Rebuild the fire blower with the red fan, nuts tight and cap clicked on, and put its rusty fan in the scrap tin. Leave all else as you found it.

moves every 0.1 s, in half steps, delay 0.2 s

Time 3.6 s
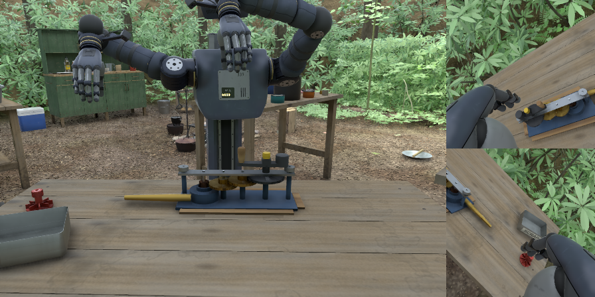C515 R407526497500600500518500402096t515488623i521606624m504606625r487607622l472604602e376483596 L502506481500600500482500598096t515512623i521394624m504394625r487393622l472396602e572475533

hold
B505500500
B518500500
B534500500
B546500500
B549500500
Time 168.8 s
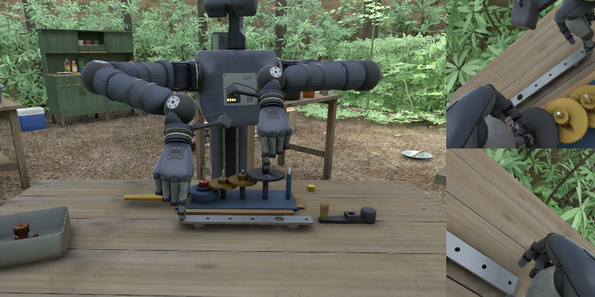C515 R477577415500600500497500400028t515517624i515576625m506544574r490541566l478539559e413513487 L524563446499600497503503600005t516467624i515440626m507455562r490457556l478458551e601515503

Lt500501500i500499500
L501500502t500502500i500498500
Lt501503499i500497499
Lt500506499i499495499m500500502r500501501l500501501
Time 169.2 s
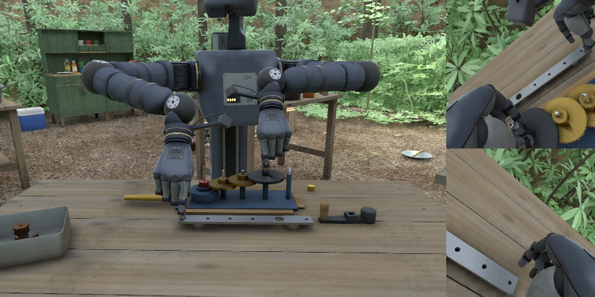C515 R477577415500600500497500400028t515517624i515576625m506544574r490541566l478539559e413513487 L524564446499600497503503600008t515469625i515437626m507455562r490457556l478458551e601515503

Lt500508500i500491500r500502504l500501504
Li500493500m500501507r500501503l500501503
Lt499504500i500497500m500500506r500501507l501501505
Lm500500506l501501504
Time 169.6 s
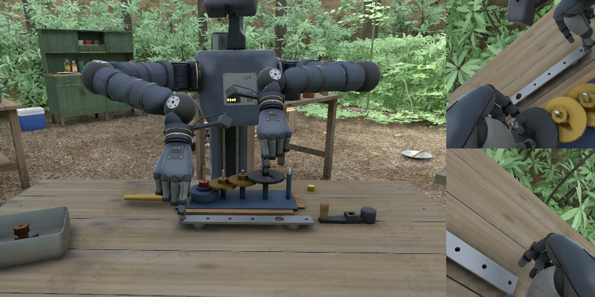C515 R477577415500600500497500400028t515517624i515576625m506544574r490541566l478539559e413513487 L524564446499600497503503600019t516476624i515429625m507456566r490459559l478460554e601515503

Lm500501505l501501504
Lm500500503r500500502l500500502
Lm499500503
Lm499500503
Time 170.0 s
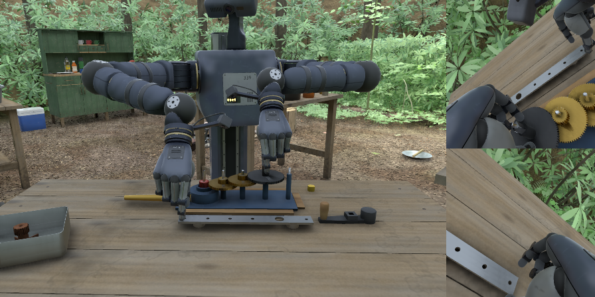C515 R477577415500600500497500400028t515517624i515576625m506544574r490541566l478539559e414513487 L524564446499600497503503600021t515478624i515429625m507456573r490460565l478461559e601515503

hold
L500492500
L500476500
L501458497t500505500i500495500
L507444489m500500499
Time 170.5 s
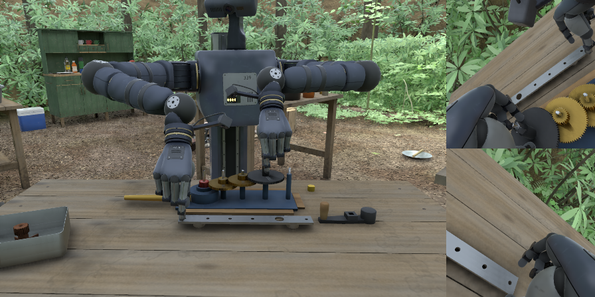C515 R477577415500600500497500400028t515517624i515576625m506544574r490541566l478539559e413513487 L524561446499600497503503600020t515478624i515429625m506457575r490460566l478461559e601514503

L515448473
L528478449502500499500
L536512431
L538540426502500499500
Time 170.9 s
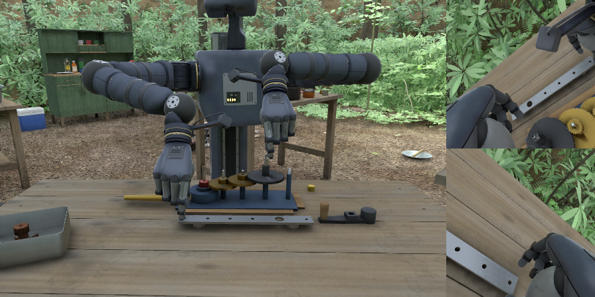C515 R477576415500600500497500400028t515517624i515576625m506544574r490541566l478539559e413513487 L527552440499600497503503600028t515483624i515424625m506457574r490460566l478461559e601510504

L539556428502500499500
L538562430502500499500
L537562433
L534562436500500500500
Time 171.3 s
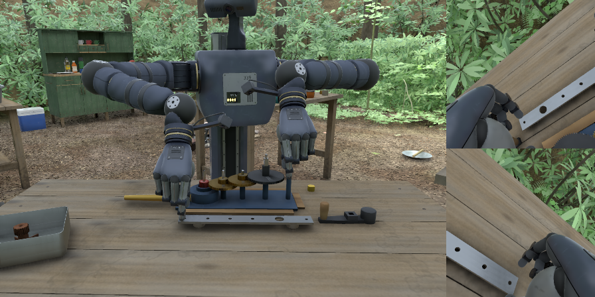C515 R477577415500600500497500400028t515517624i515576625m506544574r490541566l478539559e413513487 L536563425500600500503500600028t515483624i515424625m506457574r490460566l478461559e599515502

L529556446
L519546465
L508532482
L502514495
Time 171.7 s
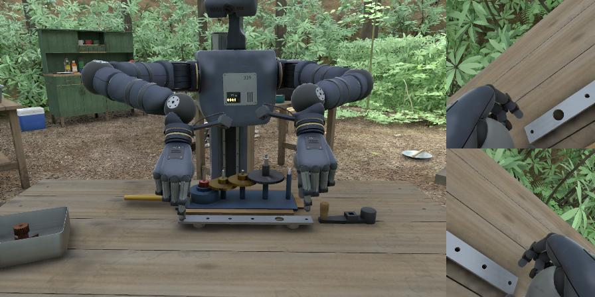C515 R477577415500600500497500400028t515517624i515576625m506544574r490541566l478539559e413513487 L542574414500600501503500600028t515483624i515424625m506457574r490460566l478461559e595522501

L500504500
L500500500
hold
R500502500 L500502500
R501510502500498500500 L500510500502500499500
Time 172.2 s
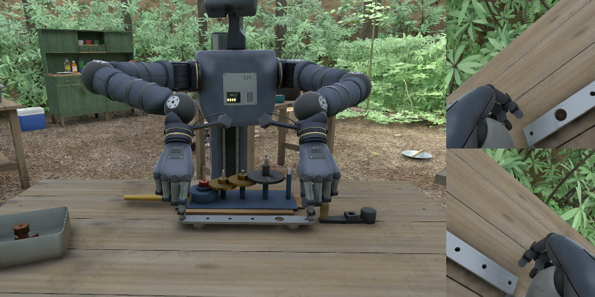C515 R477577415500600500497500400028t515517624i515576625m506544574r490541566l478539559e413513487 L543576413500600500503500600028t515483624i515424625m506457574r490460566l478461559e594523501

R501518502 L498518501
R499522503 L498520501
R498518501t500506500i500494500 L501520502t500493500i500507500
R500516500t500512500i500488500 L501516502t500488500i500512500
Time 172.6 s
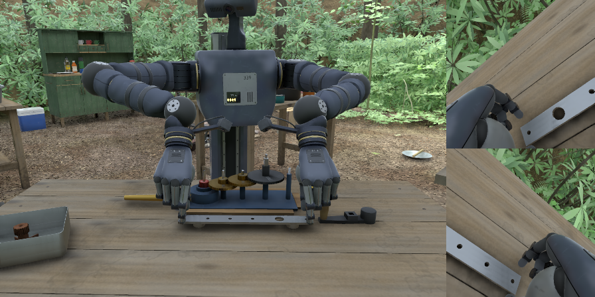C515 R477580415500600500498500400028t515517624i515576625m506544574r490541566l478539559e413515487 L542580413500600501504499600028t515483624i515424625m506457574r490460566l478461559e593524501

R500512500t500511500i500488500 L501512502t500488500i500512500
Rt500510500i500492500 Lt500490500
Rt501502499i501496499m500500499 Lt501498499i501505498
Rt501508497i502490497m500500497r500500497l501501498 Lt501493497i502511496m500500497r500500497l501500498
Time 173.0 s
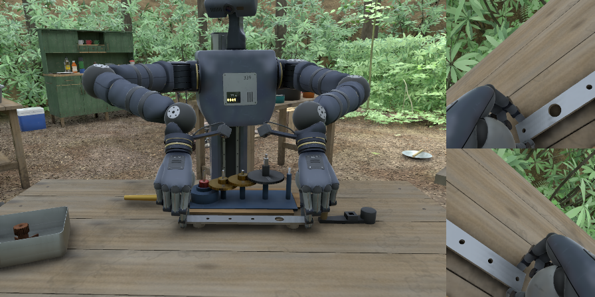C515 R477582415500600500498500400015t515526625i515568626m506544574r490541566l478539559e414516487 L542582413500600501503499600014t515473625i515432626m506457574r490460566l478461559e593526501

Rt501513496i502485495 Lt501488496i502516495
Ri501487496m500500497r500500497l501501497 Lt501486496i501513496m500500497r500500497l501499497
Rt501517496i502485496m500500497r500500497 L500500500t501485496i501513496m500500497r500500497
R501496502m500500497l500500498 L500498500m500500497l500500498
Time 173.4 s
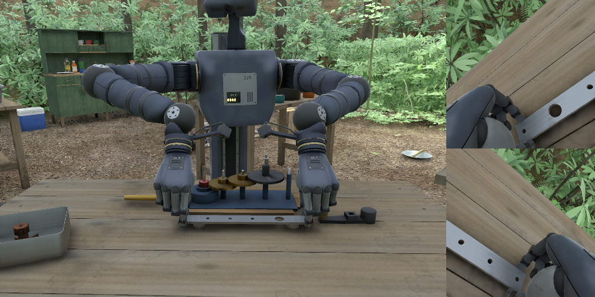C515 R477582415500600500498500400014t515526624i515566625m506544571r490541563l479540557e414516487 L542582413500600501503499600014t515474624i515434625m506457571r490460563l479460557e593526501

R500490500m500500497r500500497l500500498e502488499 L500490500i502513497m500500497r500500497l500500498
R500476504 L500474504m500500497l500500498
R499452515t501515496m500500497r500501497l500501498 L499452515m500500497r500499497l500499498
R498436533 L498436533
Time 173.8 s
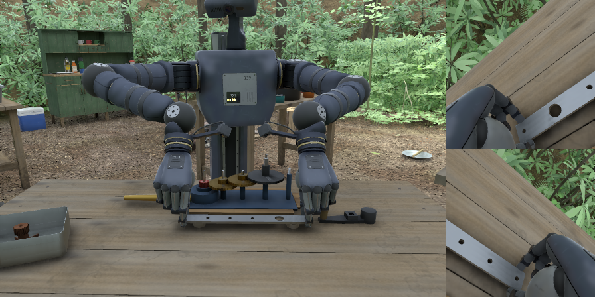C515 R477580415500600500498500400013t515527624i516567626m506544568r490540560l479540554e413514487 L542580413500600501503499600013t515473624i515434625m506457567r490460560l479460554e594525501

R495430553i502484495m500500497r500501498l500501498 L495430553i502515496m500500497r500499498l500499498
R493430567 L493430567
R492434576m500501498r500501498l500501498e463468533 L492432576500498500500
R492436580 L492434580m500498499r499499499l500500499
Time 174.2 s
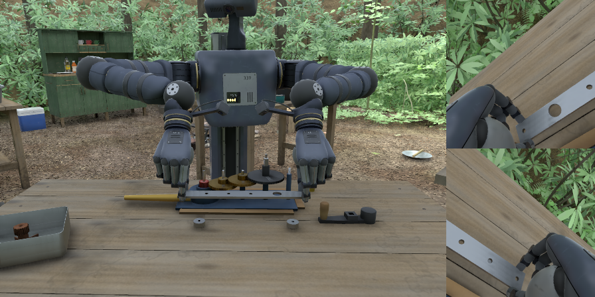C515 R476567425500600500498500400014t515527624i516566626m506544564r490541557l478541552e407509492 L541567423500600500503500600013t515474624i515434625m506457564r490459557l478459552e601517503

R491436583 L491436583
R492444576 L492446576
R495464560 L493466560
R496486540 L496486540
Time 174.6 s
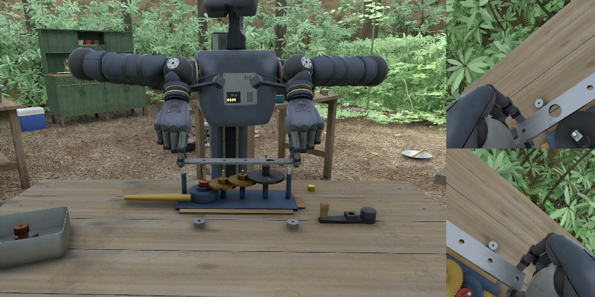C515 R474554442500600499498499400014t515527624i516566625m506545563r490542556l478542551e399504499 L539554440500600500503500600014t515474624i515434625m506455563r490458556l478459551e609510508

R498502518 L499500520
R500506504 L500504504
L500504500
hold
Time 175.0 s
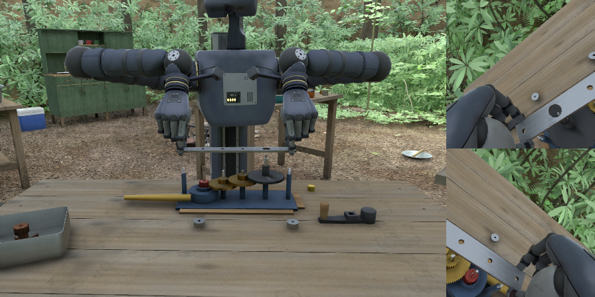C515 R473553447500600500498500400014t515527624i516566625m506545563r490542556l478542551e397504501 L538552445500600500503500600014t515474624i515434625m506455563r490458556l478459551e610509509

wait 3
R501500502 L501500502
R501504504 L501504502
R501508504 L501508502500502500500
R501510502 L500510500
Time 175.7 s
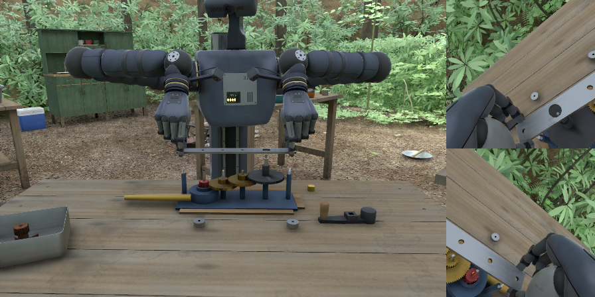C515 R473553447500600500498500400014t515527624i516566625m506545563r490542556l478542551e397504501 L538553445500600500503500600014t515474624i515434625m506455563r490458556l478459551e610509509

R500510500 L500510500
R501510502 L500510500
R501510502e500496500 L501510502
R501510502 L501510502
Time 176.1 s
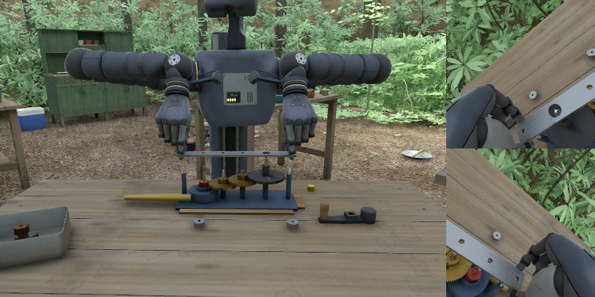C515 R473556447500600500498500400014t515527624i516566625m506545563r490542556l478542551e397505501 L538555445500600501504499600014t515474624i515434625m506455563r490458556l478459551e611510509

R500508500500500500500 L501510502
R501510502 L500510500
R500510500 L500510500
R501512502 L500510500
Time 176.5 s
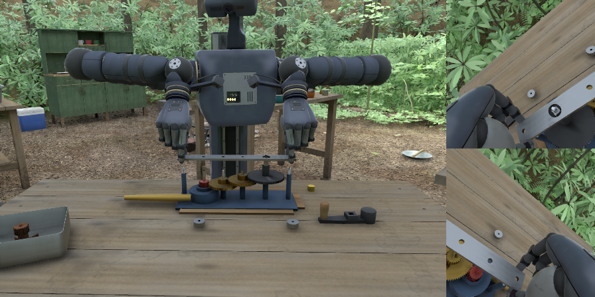C515 R473558447500600500497500400014t515527624i516566625m506545563r490542556l478542551e397505500 L539558445500600500504500600014t515474624i515434625m506455563r490458556l478459551e611512509

R501510502 L501510502
R501510502 L501510502
R500508500 L501510502
R498506501 L500506500
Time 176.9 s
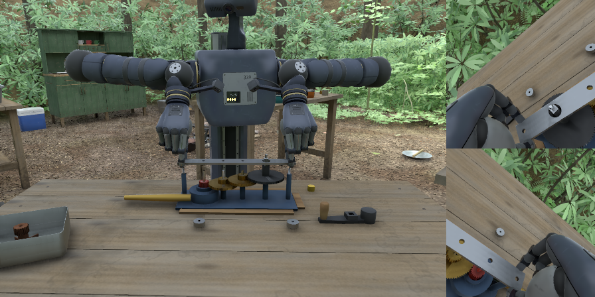C515 R473561448500600501497501400014t515527624i516566625m506545563r490542556l478542551e398506500 L539560445500600501503499600014t515474624i515434625m506455563r490458556l478459551e611513509

R498504501 L500504500
R500504500 L500502500
R500504500 L500502500
R501502502 L500504500
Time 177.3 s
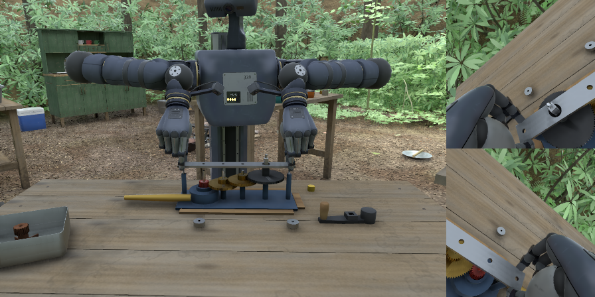C515 R473562448500600500497500400014t515527624i516566625m506545563r490542556l478542551e397507500 L539562445500600501504499600014t515474624i515434625m506455563r490458556l478459551e611514509

R501502502 L501504502
R500502500 L501502502
R500504500 L501502502
L500504500
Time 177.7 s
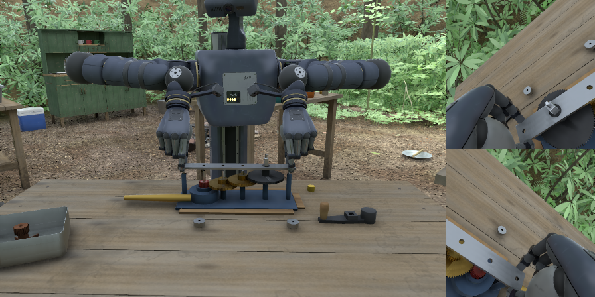C515 R473563448500600501497501400014t515527624i516566625m506545563r490542556l478542551e398507500 L539563445500600501504499600014t515474624i515434625m506455563r490458556l478459551e611514509

R501504502 L500504500
R501506502 L500506500
R501510502 L501508502
R500510500 L501510502
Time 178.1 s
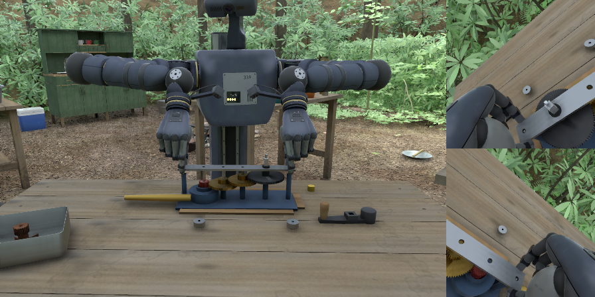C515 R473564448500600500497500400014t515527624i516566625m506545563r490542556l478542551e398508500 L539564445500600500504500600014t515474624i515434625m506455563r490458556l478459551e611515509

R500510500 L501510502
R499510503t501510497i501490497r500501500 L500510500t500491498i502510497
R499506503t500502500i500498500r500501500 L500506500t500498500i500502500
Rt500499500i500501500r500499500 Lt500501500i500499500
